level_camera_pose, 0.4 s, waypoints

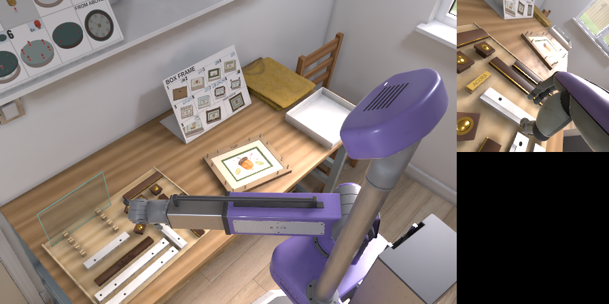R -140 1314 864, 0 100 1, 67 -1 74, 37, tips 15 21 122, 24 73 123, 7 73 123, -9 32 78, -18 32 71. Base. Camera 1390, 5 73 68, 100 -6 0
R465829466500600501567499574037t500500500i500500500m500500500r500500500l500500500 B500500500

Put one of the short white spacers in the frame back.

R465842466500600500567500574037
